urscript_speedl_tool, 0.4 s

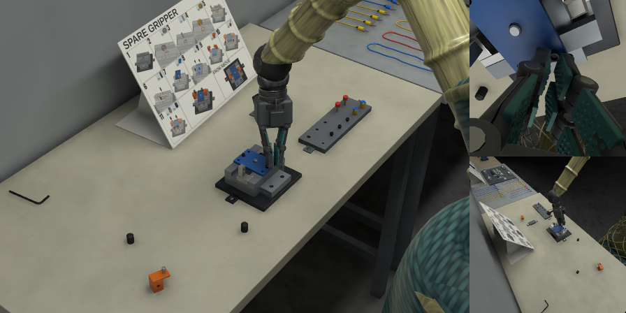R 95 1079 1330, 3 96 -29, 99 1 14, 8. Base. Camera 1164, 0 63 78, 100 0 0

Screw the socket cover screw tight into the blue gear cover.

speedl(in_tool([0.014, -0.030, -0.004, 0.65, 0.01, 2.15]), a=5)
rq_move(255)
set_base([0.000, 0.000, 0.000])
